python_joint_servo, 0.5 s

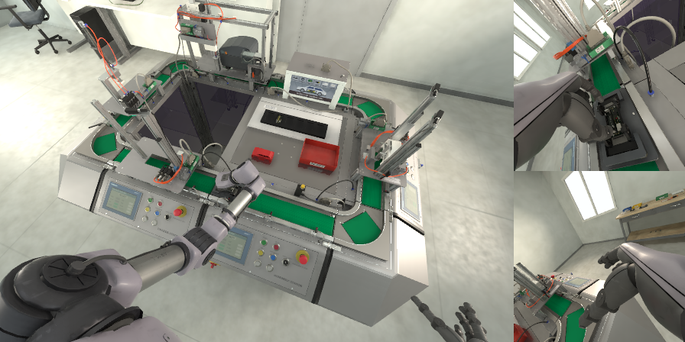R joints -28 32 127 -20 -43 123, 443 -377 299, 77 37 -51, 45 -89 3, 96, tips 15 -12 123, 26 105 124, 5 106 125, -16 106 122, -40 102 103. L joints 19 1 62 -34 -97 115, 454 390 59, 0 3 -100, 42 -91 -2, 31, tips 15 -15 125, 23 -78 125, 5 -44 74, -11 -40 67, -27 -37 60. Torso joints 706. Base. Head 36 60. Camera 214 39 885, 41 29 -87, 59 -81 0
right.servo_j([-0.488, 0.564, 2.220, -0.354, -0.753, 2.152])
right.gripper.move(0.096)
right.move_thumb(0.015, -0.012, 0.123)
right.move_index(0.026, 0.105, 0.124)
right.move_middle(0.005, 0.106, 0.125)
right.move_ring(-0.016, 0.106, 0.122)
right.move_little(-0.040, 0.102, 0.103)
left.servo_j([0.325, 0.019, 1.087, -0.593, -1.694, 2.008])
left.gripper.move(0.031)
left.move_thumb(0.015, -0.015, 0.125)
left.move_index(0.023, -0.078, 0.125)
left.move_middle(0.005, -0.044, 0.074)
left.move_ring(-0.011, -0.040, 0.067)
left.move_little(-0.027, -0.037, 0.060)
torso.move(0.706)
base.move(0.000, 0.000, 0.000)
head.move(0.625, 1.046)

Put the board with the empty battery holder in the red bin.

left.servo_j([0.314, 0.017, 0.994, -0.588, -1.612, 2.074])
left.move_index(0.023, -0.078, 0.126)
left.move_little(-0.027, -0.037, 0.059)
